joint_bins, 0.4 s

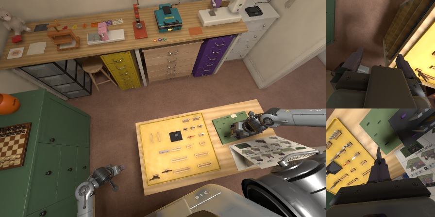R joints -10 95 -57 108 -23 -12 -45, 161 -531 239, 0 0 -100, -61 -80 0, 5. L joints -25 19 3 103 -58 -67 65, 241 300 158, 0 0 -100, 7 -100 0, 93. Torso joints 724. Base. Head -23 69. Camera 211 -22 1051, 33 -14 -93, -39 -92 0

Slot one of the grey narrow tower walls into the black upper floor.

119 148 119 93 149 180 63 0 128 128 128 128 128 128 128 254 128 128 128 128 128 128
